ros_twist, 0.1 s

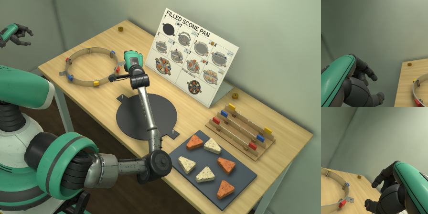R 629 -13 1027, 41 53 -74, 63 43 65, 15, tips 15 26 124, 15 68 125, 6 43 74, -10 40 66, -22 39 60. L 520 439 1055, 62 -27 -74, -78 -24 -58, 15, tips 15 -25 124, 15 -68 126, 6 -43 74, -10 -40 66, -22 -39 59. Base. Camera -286 -691 2002, 58 32 -75, 49 -87 1

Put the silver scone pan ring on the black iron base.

right_twist: {linear: {x: 0.007, y: 0.027, z: -0.022}, angular: {x: -0.15, y: -0.18, z: 0.14}}
right_gripper: {position: 0.015}
right_thumb: {thumb_x: 0.000, thumb_y: 0.000, thumb_z: 0.000}
right_index: {index_x: 0.000, index_y: 0.000, index_z: 0.000}
right_middle: {middle_x: 0.000, middle_y: 0.000, middle_z: 0.000}
right_ring: {ring_x: 0.000, ring_y: 0.000, ring_z: 0.000}
right_little: {little_x: 0.000, little_y: 0.000, little_z: 0.000}
left_twist: {linear: {x: 0.046, y: -0.031, z: -0.025}, angular: {x: 0.34, y: -0.12, z: -0.33}}
left_gripper: {position: 0.015}
left_thumb: {thumb_x: 0.000, thumb_y: 0.000, thumb_z: 0.000}
left_index: {index_x: 0.000, index_y: 0.000, index_z: 0.000}
left_middle: {middle_x: 0.000, middle_y: 0.000, middle_z: 0.000}
left_ring: {ring_x: 0.000, ring_y: 0.000, ring_z: 0.000}
left_little: {little_x: 0.000, little_y: 0.000, little_z: 0.000}
cmd_vel: {linear: {x: 0.000, y: 0.000}, angular: {z: 0.00}}
